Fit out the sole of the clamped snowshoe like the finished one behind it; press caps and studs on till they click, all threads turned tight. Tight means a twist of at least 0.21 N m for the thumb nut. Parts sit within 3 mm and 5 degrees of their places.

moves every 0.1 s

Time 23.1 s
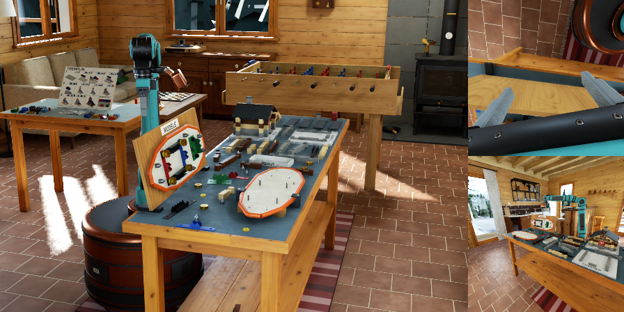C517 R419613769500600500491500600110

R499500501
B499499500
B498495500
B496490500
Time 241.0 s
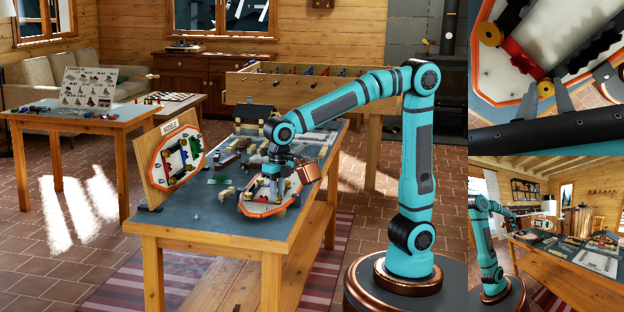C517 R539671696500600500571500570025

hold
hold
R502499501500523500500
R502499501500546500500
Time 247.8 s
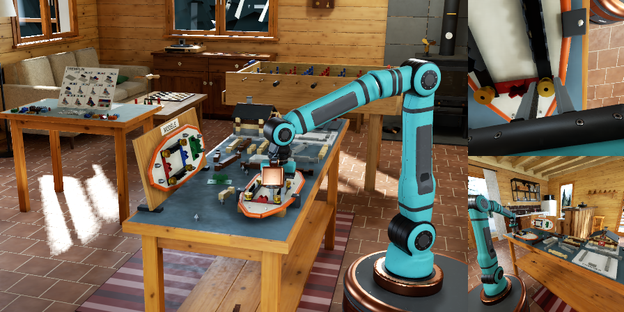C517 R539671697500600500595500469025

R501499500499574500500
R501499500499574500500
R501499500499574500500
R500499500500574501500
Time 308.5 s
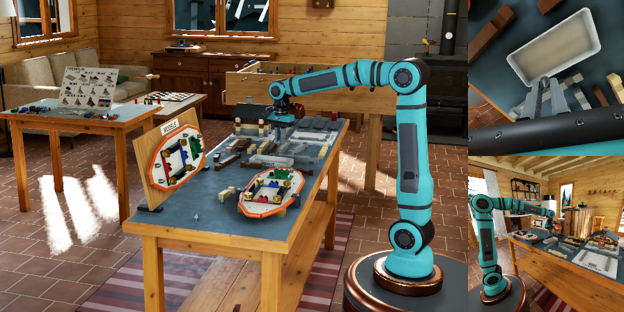C517 R551661835500600501417500556015

R506499412499451500500
R506499411499451500500
R506498411499451501500
R506498411499452501500
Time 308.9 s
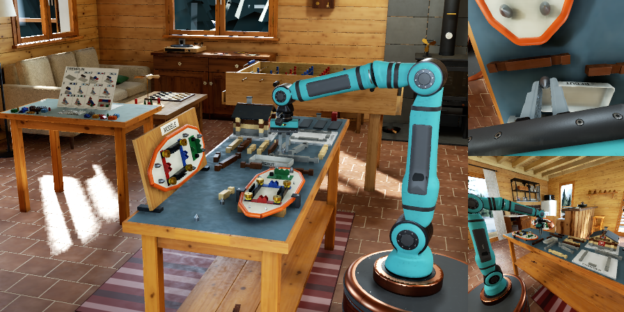C517 R553661807500600501400500504015

R506498412499454501500
R505498411499455500500
R505498411499456500500
R505499412499458500500
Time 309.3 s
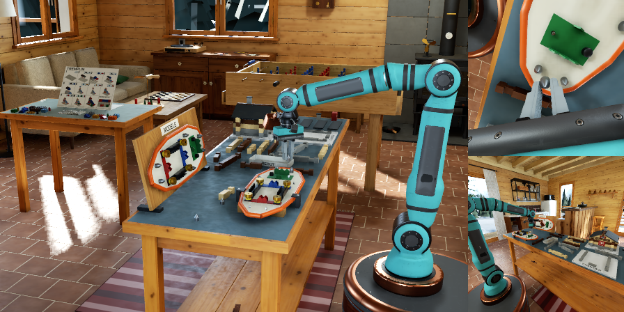C517 R555661778500600501411501455015

R506499414499460500500
R505501421499465500500
R504503431499471500500
R503507448499478500500
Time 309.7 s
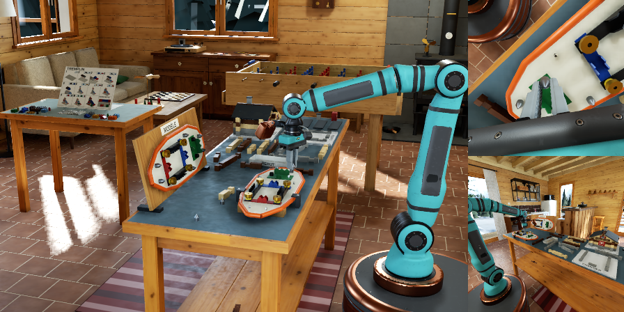C517 R556662756500600501432501427015

R502509464499484500500
R501507480
hold
hold
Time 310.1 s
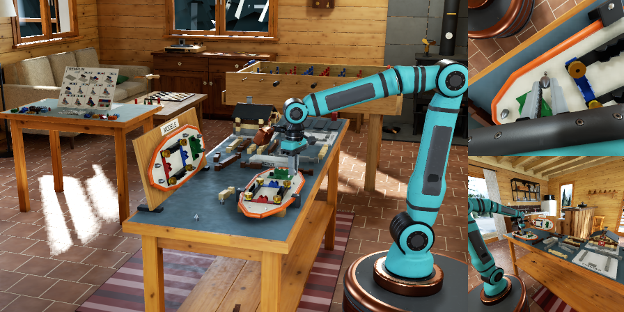C517 R557665747500600501443501418015

hold
R501499500
hold
R501502500
R500508500
R500514500
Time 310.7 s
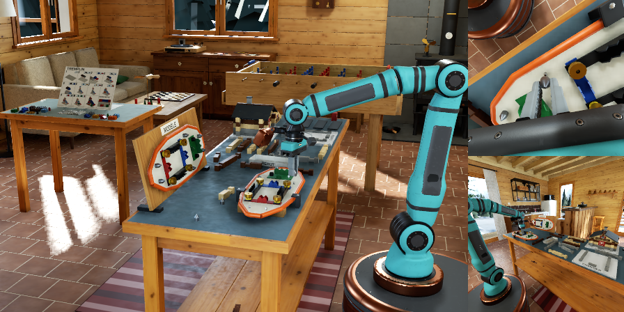C517 R557666747500600500443500418015

R500518500
R501516500
R501512500
R501509500
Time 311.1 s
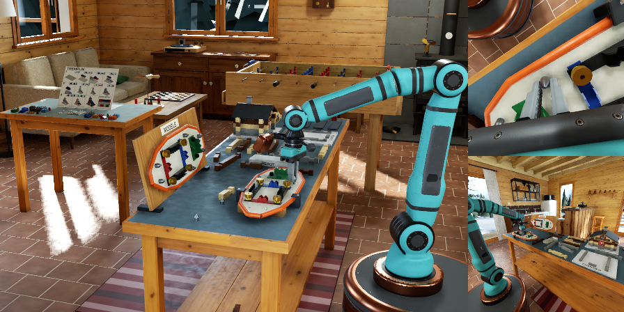C517 R557671747500600500443500418015

R501507500
R501506500
hold
hold
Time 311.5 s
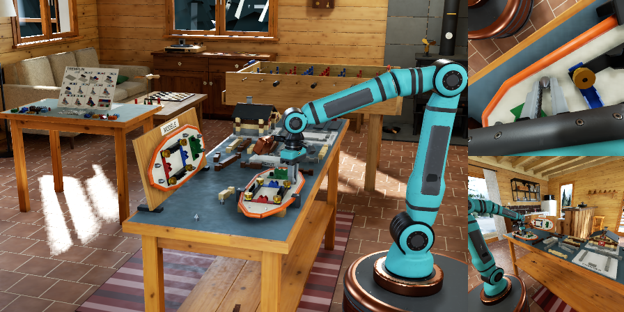C517 R557673747500600500443501418015

hold
R501500500500500500510
R501500500500500500509
R501499500
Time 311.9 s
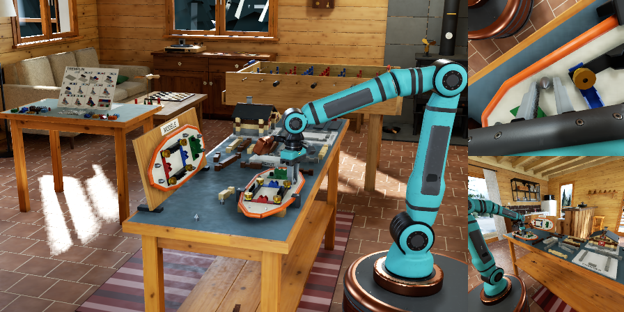C517 R557674747500600500443501418024

hold
R502492499
R504481497
R505477496
R503481494
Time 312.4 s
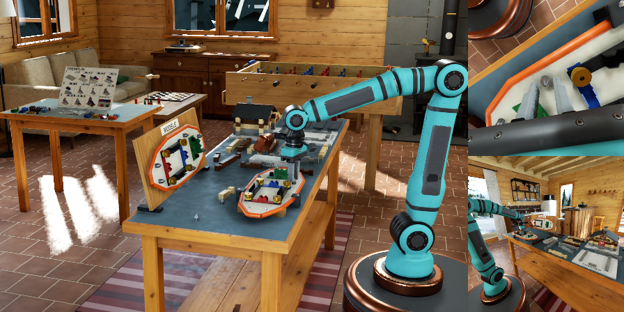C517 R557670746500600500443500418024

R500491495
hold
hold
hold
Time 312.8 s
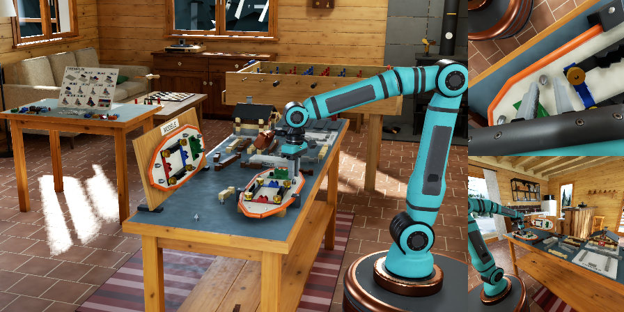C517 R557668745500600500443501418024

R501498500500500501476
hold
hold
R501499500
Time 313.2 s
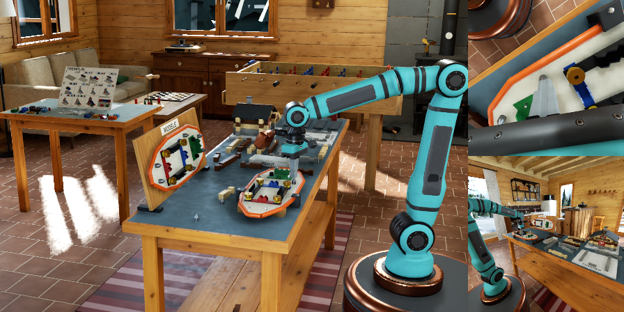C517 R557667745500600500443500418000

R501501500
R501503500
R501506500
R501508500
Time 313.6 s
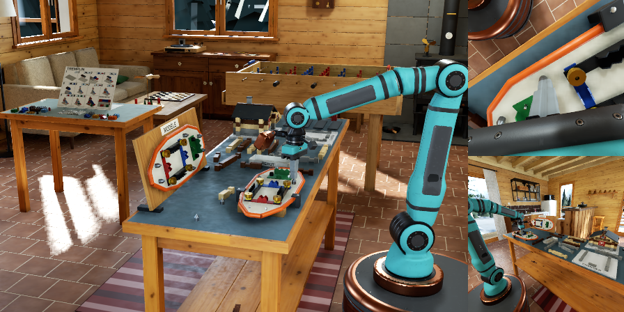C517 R557669745500600500443500418000

R501510500
R501512500
R501514500
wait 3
R501506500499500499500
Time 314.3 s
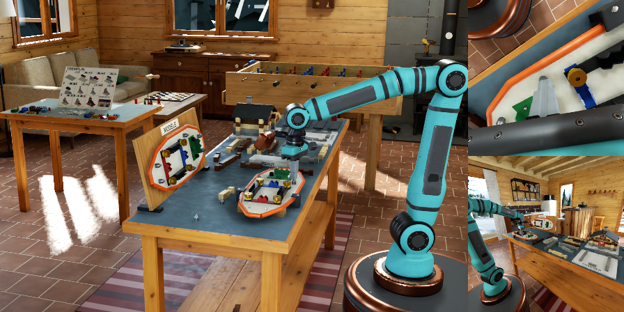C517 R557669745499600501443500418000

R501498500
R501489500
R499480499500499500500
R490476495500497500500
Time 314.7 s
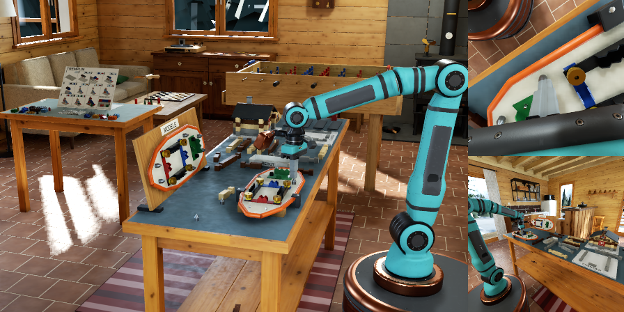C517 R557667745500600500443500418000

R477479489500492500500
R456487481500484500500
R438492474500476500500
R426496469500469500500
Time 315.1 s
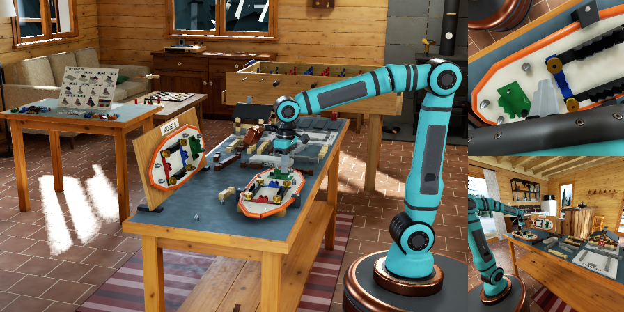C517 R546662740500600501455501411000

R419498466499464500524
R417499466499462500500
R417499465499461501500
R420501467499462501500
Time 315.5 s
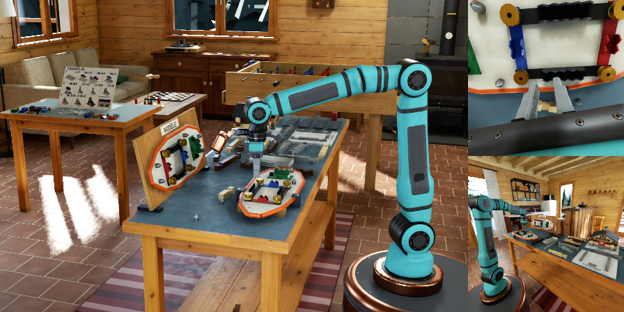C517 R520661729501600500494501400024

R425504468499464501500
R436513473500470501500
R449521479500475501500
R467526486500482501500
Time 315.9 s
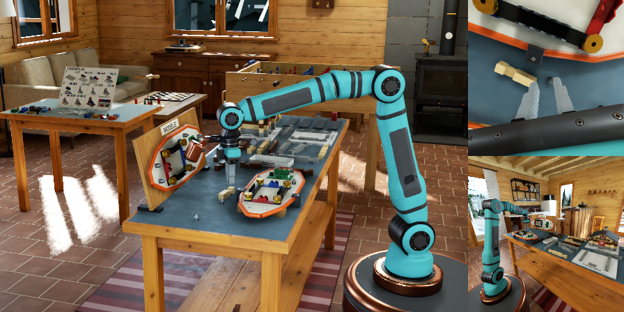C517 R498665720500600501530500405024

R481526492499487501500
R492518497499492500500
hold
hold
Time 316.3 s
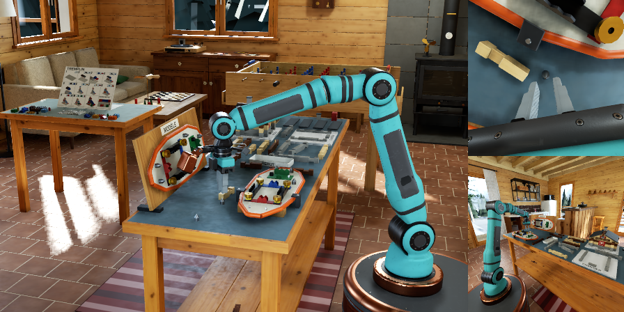C517 R493672717500600500542500409024

hold
hold
R501511500
R501521500
R501529500
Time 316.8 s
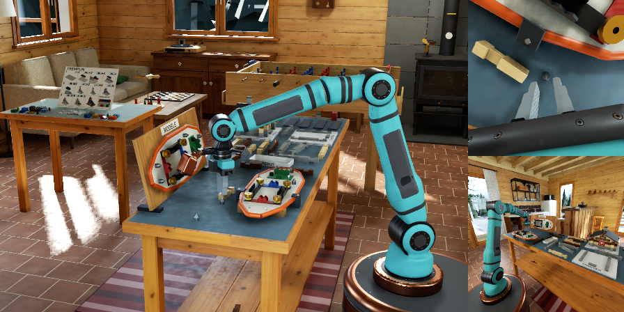C517 R493675717500600500542500409024

R501527500
R501518501
R501510501
hold
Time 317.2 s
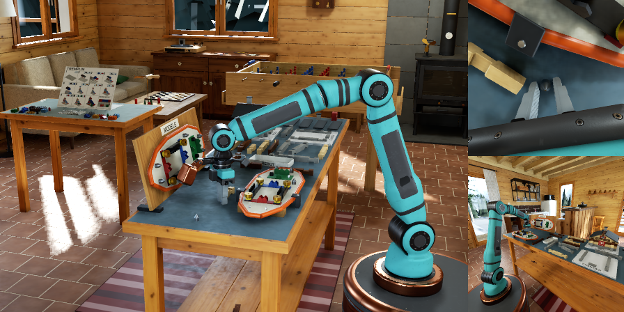C517 R493682718501600500542500409024

hold
hold
R501499500500500501476
hold
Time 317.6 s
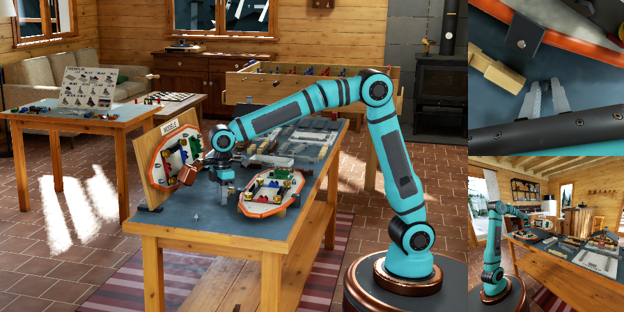C517 R492683718500600500542500409018

hold
R501499500500500500500
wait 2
R501487500
R501475499
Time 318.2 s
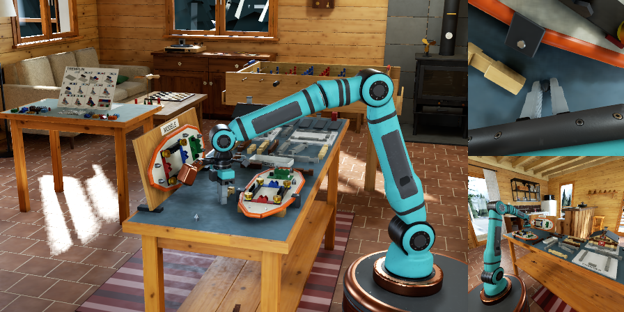C517 R493681718500600500542500409015

R503461497500501500500
R506454493500502500500
R511456486500503500500
R517461479500504500500
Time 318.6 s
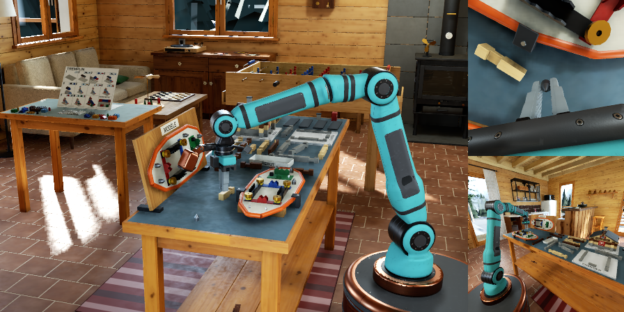C517 R494668715500600500540500408015

R523471469500505500500
R529479461500505500500
R535488453500506500500
R539495447500506500500
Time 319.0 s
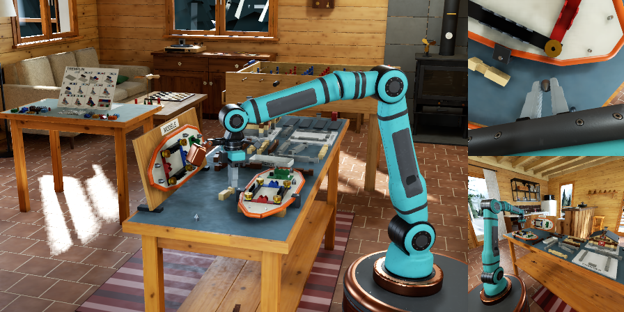C517 R504662702500600500534500406015

R539499449500506500500
R535503454499505500500
R527507466
R519509477499502500500
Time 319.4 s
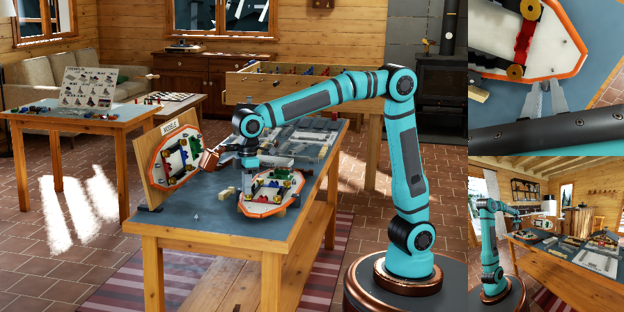C517 R514663688500600500529500404015

R510507488
R505504495
hold
R501499500
hold
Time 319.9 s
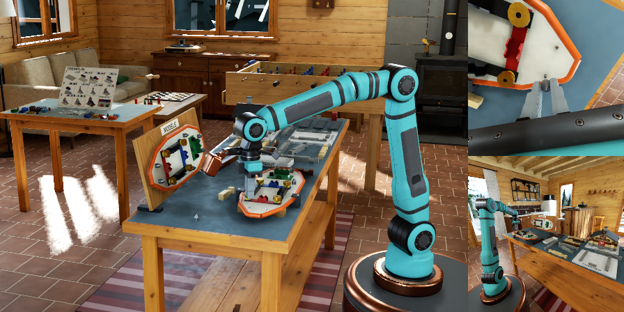C517 R516665686500600500529500404015

hold
R501505501
R501511501
R501517501
R500517501
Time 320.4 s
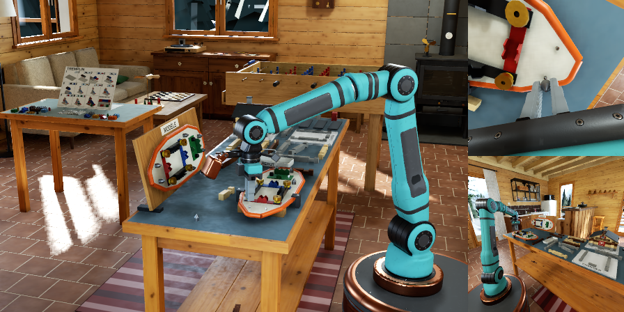C517 R516667686500600500529500404015

R501514501
R501510501
R501507501500501500500
R501506501
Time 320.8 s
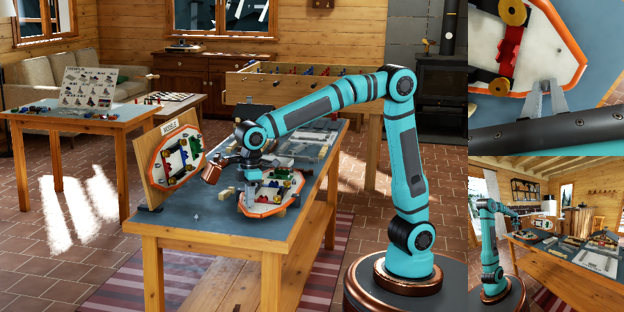C517 R516672686500600500529500404015

R501505500
hold
hold
R501500500500500500510
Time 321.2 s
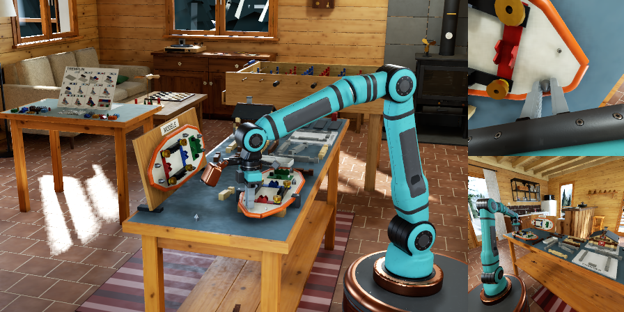C517 R516673686500600500528500404015

R501500500500499500509
hold
R501498501
R501496501
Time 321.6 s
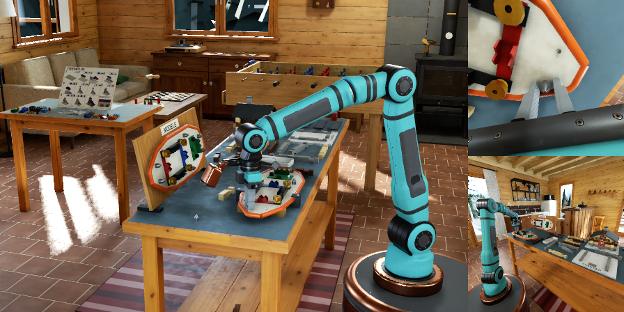C517 R516674686500600500529500404024

R501487501
R500477501
R500478503
R499485505
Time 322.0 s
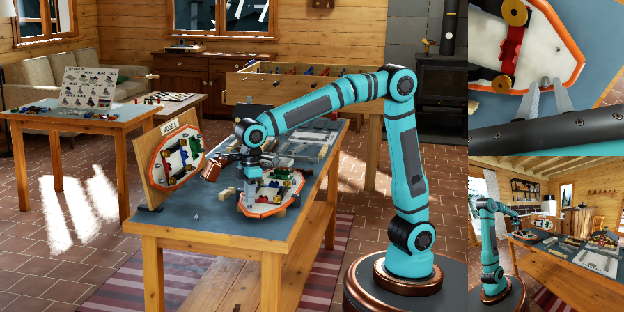C517 R516669686500600500529500404024

hold
hold
hold
R501499501500500500476
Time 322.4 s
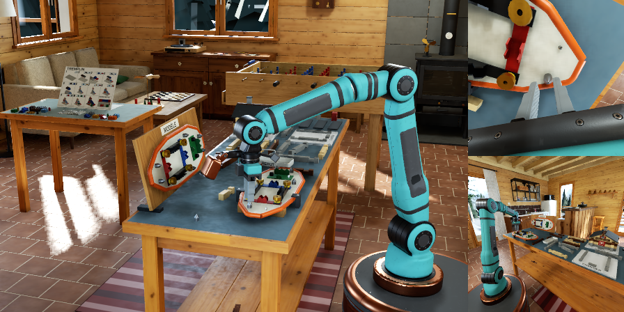C517 R515668687500600500529500404024

hold
hold
hold
hold
R501501500
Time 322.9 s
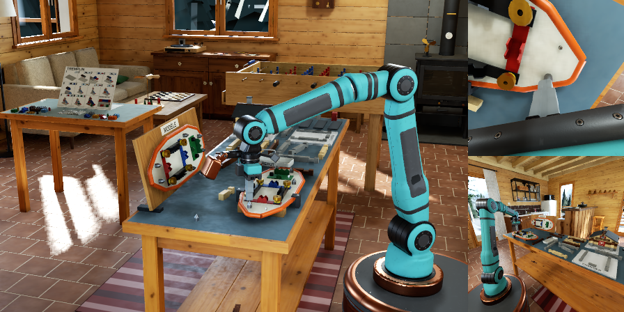C517 R516668687500600500529500404000

R501504500
R501507501
R501509501
R501511501
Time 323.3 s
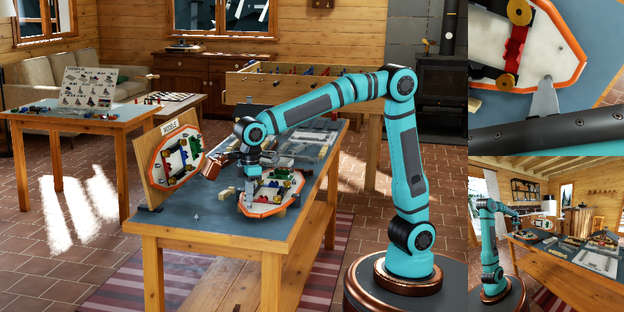C517 R516669687500600500529500404000

R500514501
R500514501
hold
hold
R501506501
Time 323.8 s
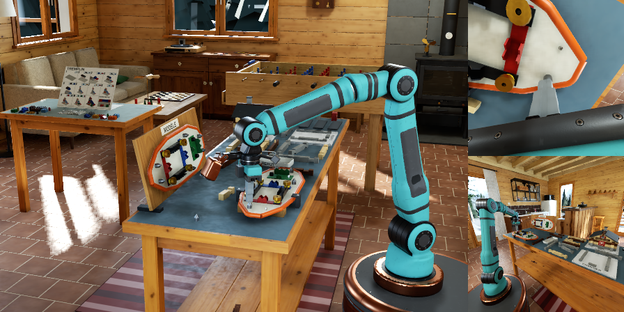C517 R516669687499600500529500404000

R501499501
R501490501
R499481501
R493477500
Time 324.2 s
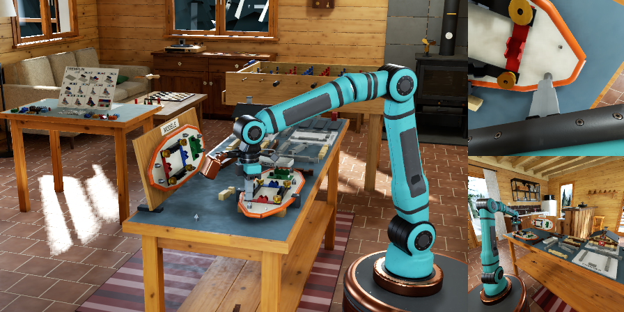C517 R515667687500600500529500404000

R484478498500501500500
R466485495
R450491492500502500500
R435495490500502500500
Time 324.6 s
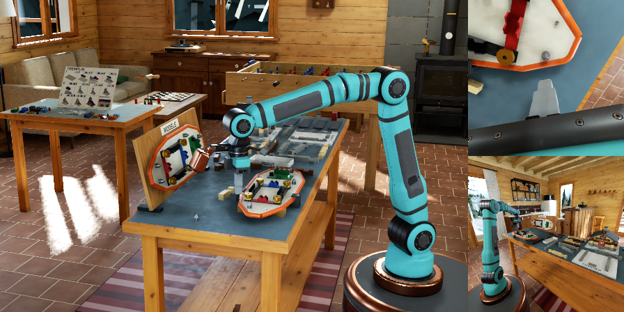C517 R504662685500600500527500404000

R428498489500502500524
R429502490500502501500
R435507491500502501500
R448515493500502501500
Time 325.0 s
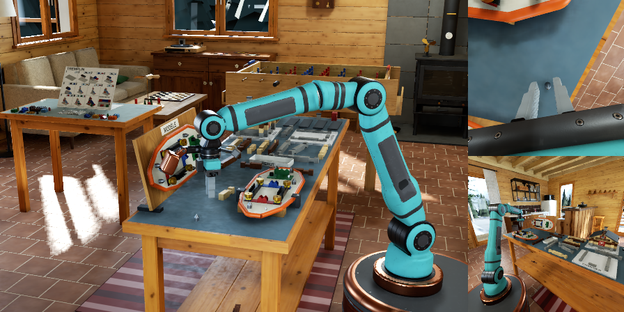C517 R484662682500600500525500403024

R460522494
R474525497
R486523499500501500500
R494515500
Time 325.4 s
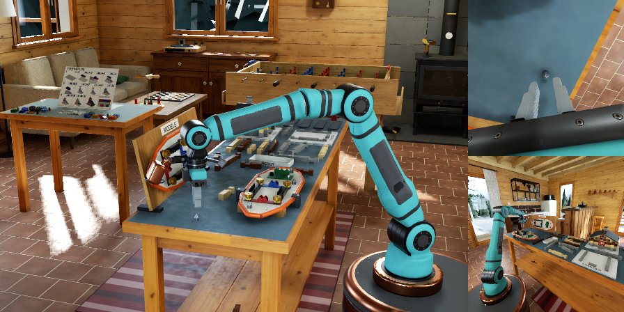C517 R473671680500600501524500403024

hold
hold
hold
R501499501
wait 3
R501498502
hold
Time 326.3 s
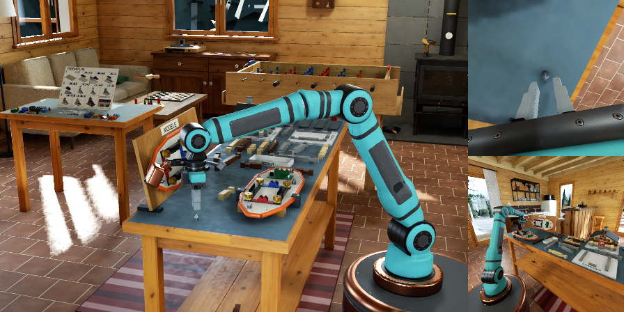C517 R472672680500600501524500403024

hold
hold
R501499501
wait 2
R501510501
